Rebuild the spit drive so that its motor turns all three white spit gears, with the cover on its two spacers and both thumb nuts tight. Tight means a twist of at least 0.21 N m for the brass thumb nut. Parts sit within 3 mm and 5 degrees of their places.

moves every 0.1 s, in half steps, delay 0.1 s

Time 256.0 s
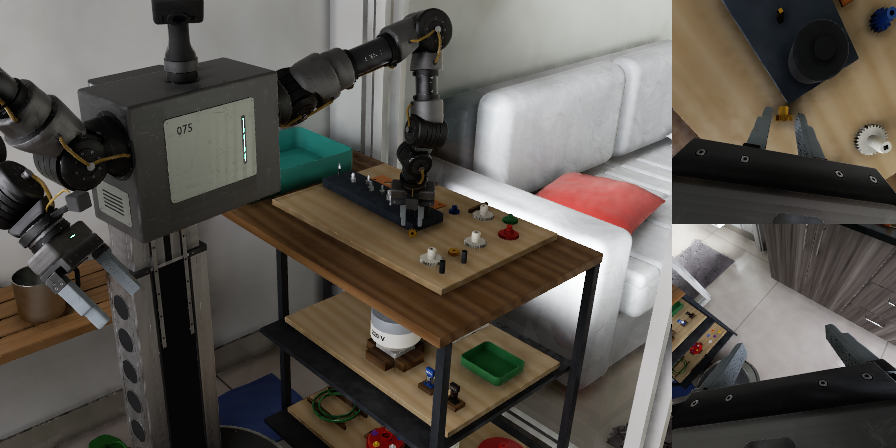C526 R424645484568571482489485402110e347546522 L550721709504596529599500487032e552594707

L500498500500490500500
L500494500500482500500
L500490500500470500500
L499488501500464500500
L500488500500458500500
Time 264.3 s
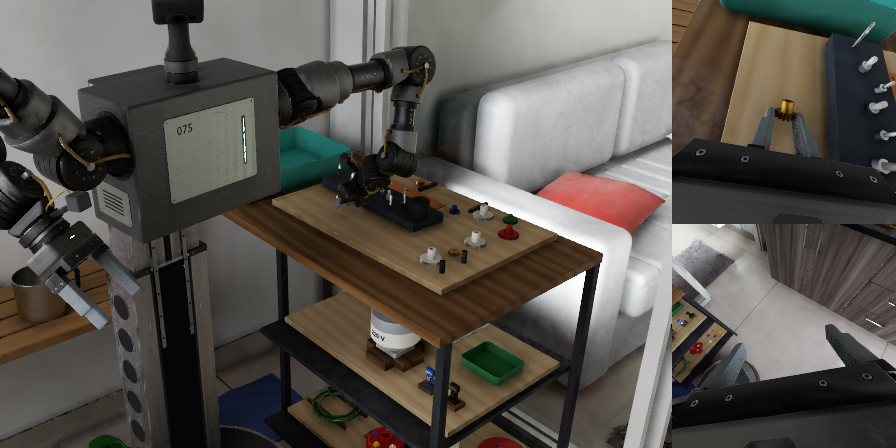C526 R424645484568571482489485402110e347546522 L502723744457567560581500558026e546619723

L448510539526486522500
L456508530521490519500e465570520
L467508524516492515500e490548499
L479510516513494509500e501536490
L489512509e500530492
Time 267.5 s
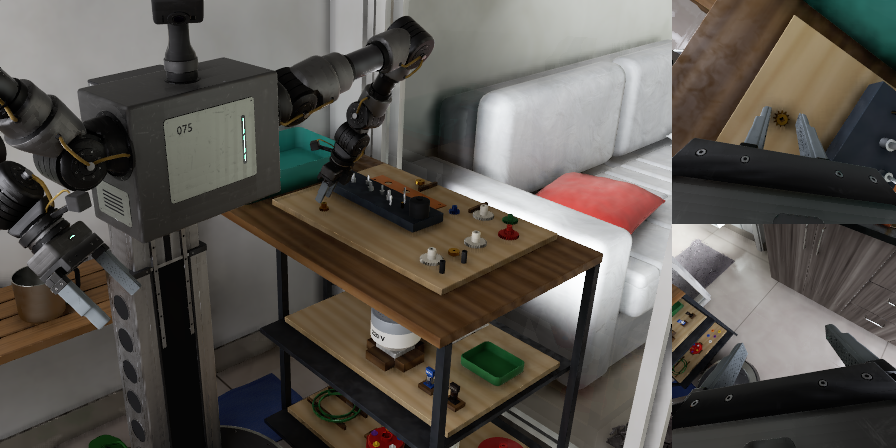C526 R424645484568571482489485402110e347546521 L490722752465591520549500587031e544604723

L503498500489492482500
L503500500494496489500
L501500499
hold
hold
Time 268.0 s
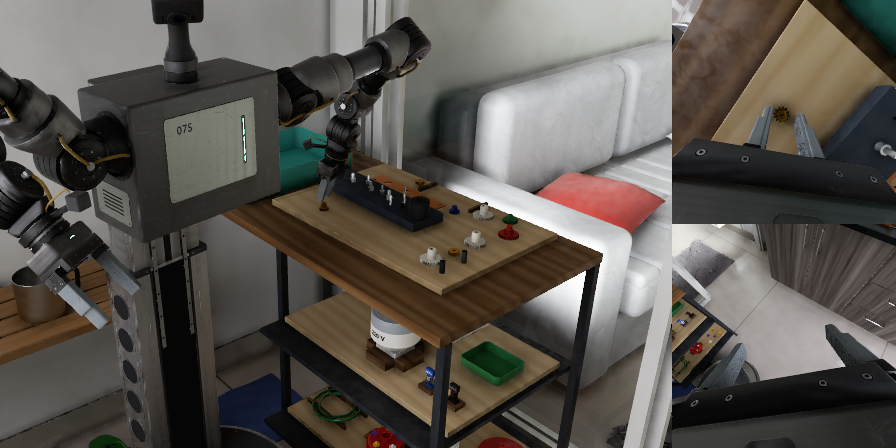C526 R424645484568571482489485402110e347546521 L491721752474596513544500590032e543605724

L501512499500496500500
L501526499500494500500
L503534497500492500500
L504530498500492500500
L503518497
hold
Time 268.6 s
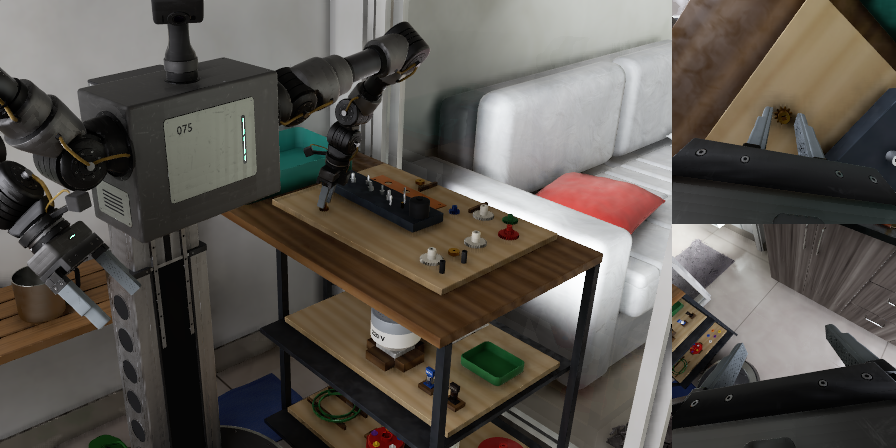C526 R424645484568571482489485402110e347546522 L491727752474596511540500592032e542609726

hold
L500500500500500500468
hold
hold
hold
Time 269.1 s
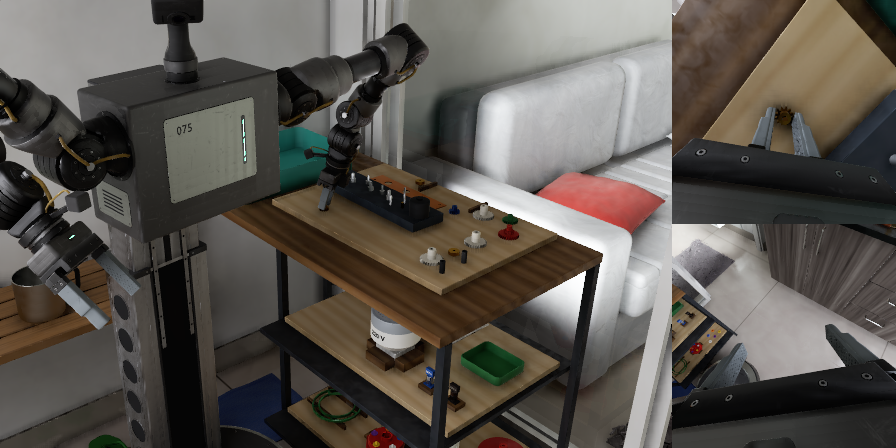C526 R424645484568571482489485402110e347546522 L491728751473596511539500592018e542609726

hold
hold
L503478500500504500500
L506456500500510500500
L520430502500522500500
L533422500500532500500
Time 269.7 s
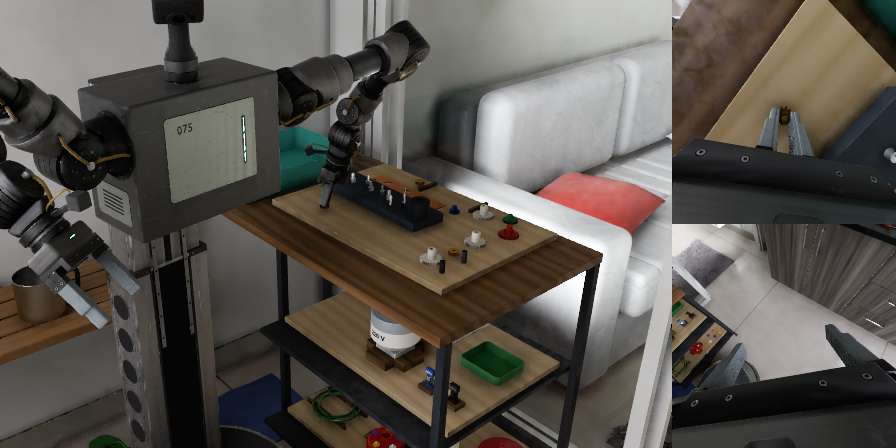C526 R424645484568571482489485402110e347546522 L492724751474596512542500591014e543606725

L555420499500540500500
L569432496500540500500
L582444491500540500500
L589454486500540500500
L593462482500542500500
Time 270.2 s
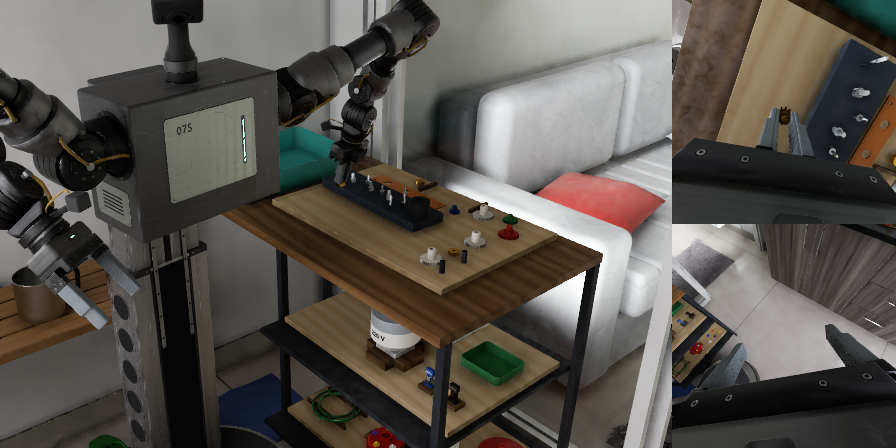C526 R424645484568571482489485402110e347546522 L505707751479596519567500574014e546588713

L593468479500542500500e516458438
L594474472500542500500
L594480469500540500500
L593488463500540500500
L593496461500540500500
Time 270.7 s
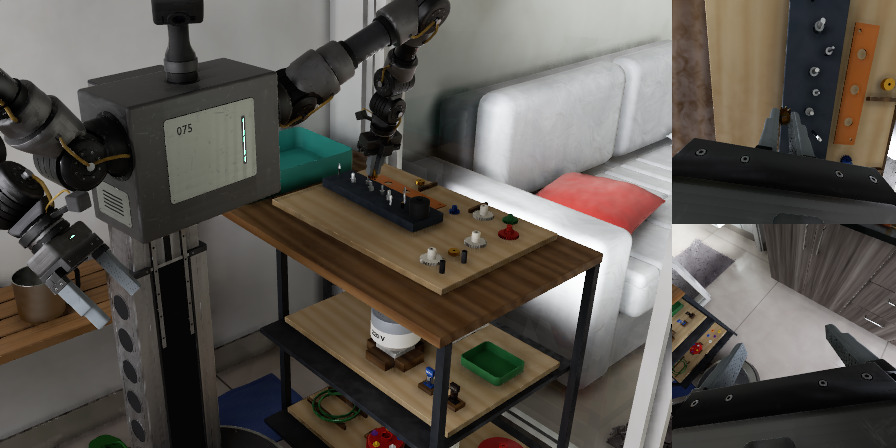C526 R424645484568571482489485402110e347546522 L528699745486596526588500547014e549578699

L583508460501538499500e518500457
L572518463501534499500e520512467
L546526474500524500500e518518484
L522526488499514499500e510520501
L506524497e507520510
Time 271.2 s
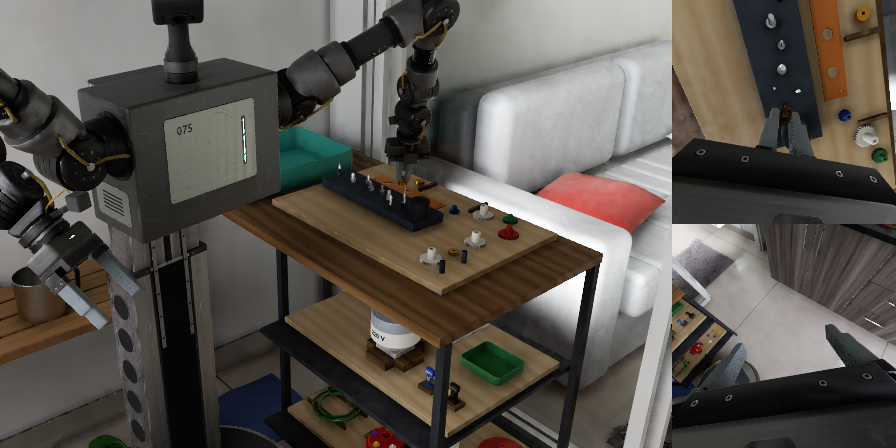C526 R424645484568571482489485402110e347546522 L546702736494595529598500519014e553578690

L500518500
L500510500
hold
L500500500
hold
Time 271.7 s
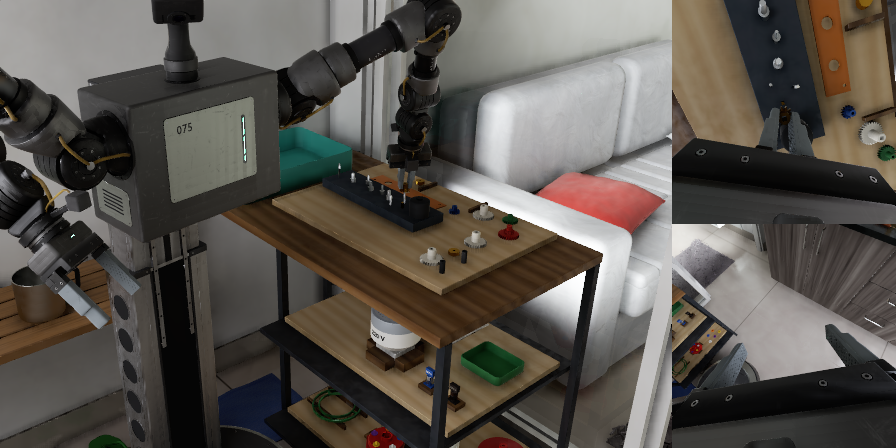C526 R424645484568571482489485402110e347546521 L547706736496596529599499516014e555581691

hold
hold
hold
hold
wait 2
L496512510501498501500
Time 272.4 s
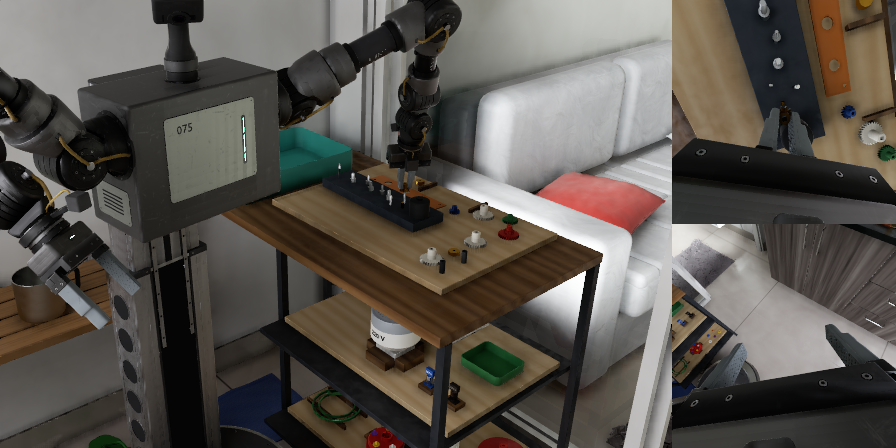C526 R424645484568571482489485402110e347546521 L547706736496596529599499517014e555581691

L497526519
L497536519500498500500
L499534513
L499530504
L500524500
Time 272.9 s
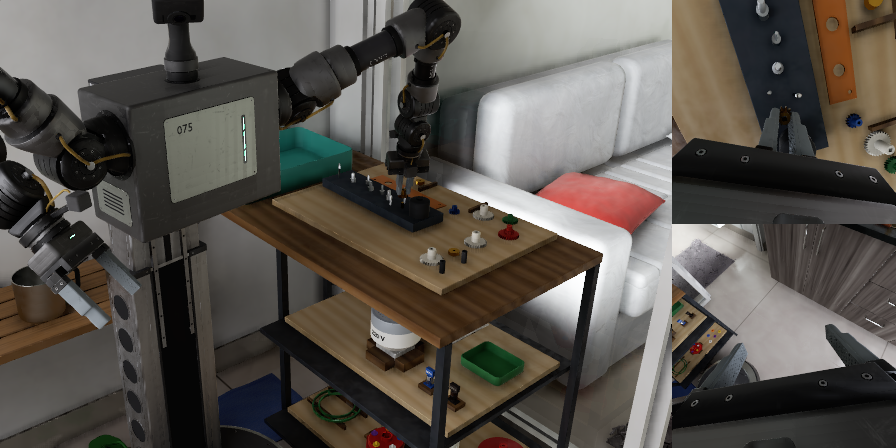C526 R424645484568571482489485402110e347546521 L547712739495596529598500518014e555586696

L499520499
L500518500
L500520500
L500522500
L500522500
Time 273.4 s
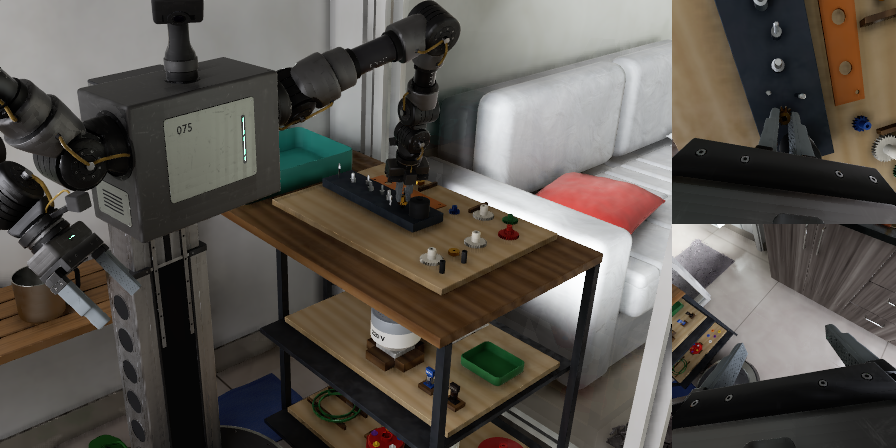C526 R424645484568571482489485402110e347546521 L546717739495596529598500518014e556591699

L500520500
hold
hold
hold
hold
L500504500499498501510
